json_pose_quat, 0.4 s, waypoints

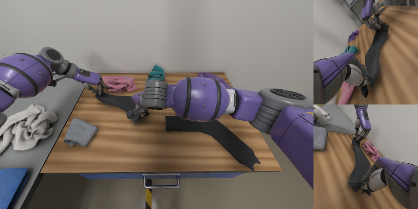R 486 66 864, 0 0 -100, 87 49 0, 0, tips 15 38 126, 23 50 126, 3 49 124, -13 47 122. L 615 293 862, 13 3 -99, -18 98 0, 0, tips 13 -39 125, 22 -51 126, 4 -52 126, -13 -47 122. Base. Head 0 50. Camera 166 0 1302, 64 0 -77, 0 -100 0
{"right": {"position": [0.486, 0.066, 0.864], "rotation": [0.001, 0.504, 0.863, 0.002], "gripper": 0.000, "thumb": [0.015, 0.038, 0.126], "index": [0.023, 0.050, 0.126], "middle": [0.003, 0.049, 0.124], "ring": [-0.013, 0.047, 0.122]}, "left": {"position": [0.615, 0.293, 0.862], "rotation": [0.069, -0.092, 0.993, 0.008], "gripper": 0.000, "thumb": [0.013, -0.039, 0.125], "index": [0.022, -0.051, 0.126], "middle": [0.004, -0.052, 0.126], "ring": [-0.013, -0.047, 0.122]}, "base": [0.000, 0.000, 0.000], "head": [-0.001, 0.871]}

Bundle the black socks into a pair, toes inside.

{"right": {"position": [0.473, -0.004, 0.933], "rotation": [-0.002, 0.501, 0.866, 0.001], "thumb": [0.019, 0.072, 0.110], "index": [0.018, 0.032, 0.118], "middle": [0.004, 0.042, 0.120], "ring": [-0.013, 0.048, 0.122]}, "left": {"position": [0.605, 0.224, 0.931], "rotation": [0.069, -0.092, 0.993, 0.004], "thumb": [0.018, -0.071, 0.111], "index": [0.019, -0.035, 0.118], "middle": [0.005, -0.042, 0.121], "ring": [-0.012, -0.048, 0.122]}, "head": [-0.002, 0.868]}
